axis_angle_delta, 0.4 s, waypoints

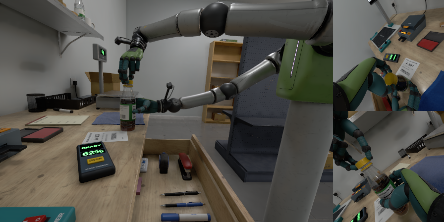R 710 233 244, 25 95 -20, 96 -21 17, 54, tips 15 11 124, 21 82 125, 4 79 125, -13 76 121, -28 78 110. L 711 238 361, 0 1 -100, 18 -98 -1, 33, tips 15 -22 124, 24 -70 125, 6 -70 125, -11 -43 56, -22 -42 50. Camera 351 763 376, 33 -92 -21, -94 -35 6

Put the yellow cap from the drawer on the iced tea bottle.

right position: 0.0 0.0 0.0; rotation: -0.07 -0.58 -0.81 0.2; gripper: 4.0; thumb: 0.1 2.1 -0.3; index: 0.0 -1.2 -0.1; middle: 0.0 -0.7 -0.2; ring: 0.0 -0.2 0.0; little: 0.0 0.0 0.0
left position: 0.0 0.1 -0.1; rotation: -0.03 0.10 -0.99 7.0; gripper: 1.9; thumb: 0.1 -2.0 -0.5; index: -0.1 0.9 -0.2; middle: 0.0 0.9 -0.3; ring: 0.0 0.0 0.0; little: 0.0 0.0 0.0
